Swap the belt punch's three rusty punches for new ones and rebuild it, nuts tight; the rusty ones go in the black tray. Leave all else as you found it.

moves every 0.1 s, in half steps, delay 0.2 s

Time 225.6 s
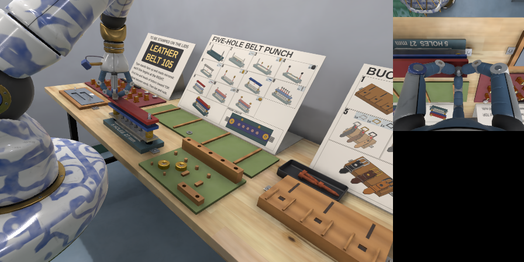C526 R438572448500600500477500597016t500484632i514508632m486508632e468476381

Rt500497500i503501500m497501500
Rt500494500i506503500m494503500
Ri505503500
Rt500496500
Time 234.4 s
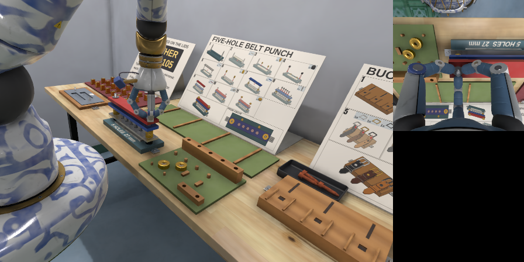C526 R471572411500600500477500597016t500483632i513507632m486507632e475465343

Rt500495500i505503500m495503500
Rt500495500i506503500m495504500
Ri505503500
hold
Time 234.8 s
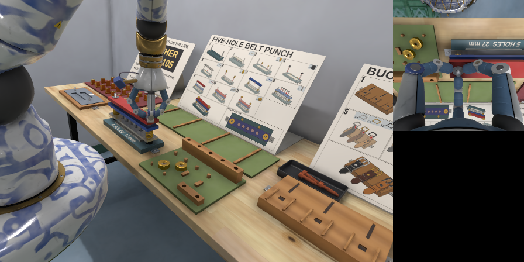C526 R472572411500600500477500597023t500479632i516509632m483509632e475465343

hold
Rm499500500
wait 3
R500482500e499498491
R503464499e492494482
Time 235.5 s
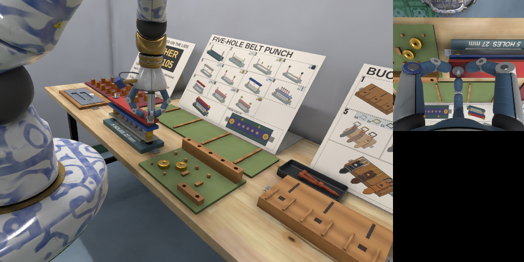C526 R472572411500600500477500597030t500477632i520511632m480511632e475465343

R506458494
R513460488
R521474484
R521490482
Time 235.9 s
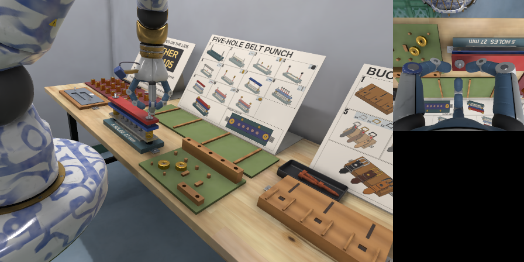C526 R473565410500600500477500597030t500477632i520511632m480511632e473464339

R513496488
hold
hold
hold
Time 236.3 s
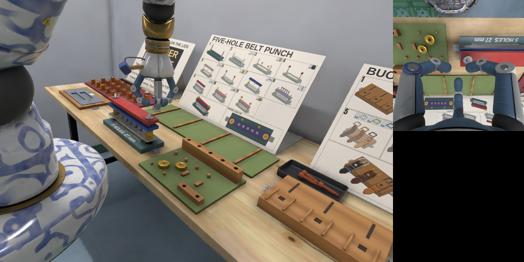C526 R476562407500600500477500597030t500477632i520511632m480511632e472463335

Rt500500501i500500501m500500501
Rt500493506i506504506m494504506
Rt500475515i521513515m478513515
Rt500458515i536521515m464521515
Rt500454508i543524508m458525508
Rt500465500i532518500m468518500
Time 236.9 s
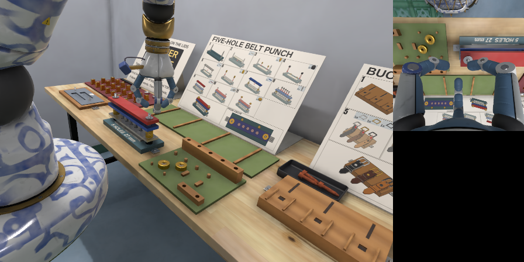C526 R476562407500600500477500597046t500468639i527516639m473515639e472463335

hold
Rt500492498
hold
Rt500504500i498499500m502499500
